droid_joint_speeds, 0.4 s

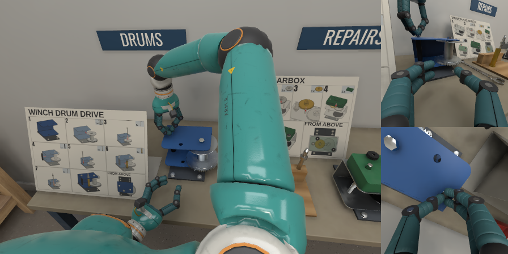R joints 121 43 -117 75 -56 65 111, 564 -136 147, 0 0 -100, -36 93 0, 0, tips 0 -8 143, 12 8 146, -12 6 145. L joints 18 14 -58 112 -58 -31 155, 378 -124 74, 79 -61 0, -61 -79 0, 38, tips 0 28 145, 12 -27 147, -12 -27 146. Torso joints 463. Base. Camera -11 -182 648, 75 -4 -66, -10 -99 -6

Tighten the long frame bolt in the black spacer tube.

[0.13, -0.07, -0.26, 0.00, 0.25, -0.12, 1.64, 1.00, 0.000, 0.000, 0.000, 0.000, 0.000, 0.000, 0.000, 0.000, 0.000, 0.00, 0.00, 0.00, 0.00, 0.00, 0.00, 0.00, 0.70, 0.000, 0.000, 0.000, 0.000, 0.000, 0.000, 0.000, 0.000, 0.000, 0.000, 0.000, 0.000, 0.000]
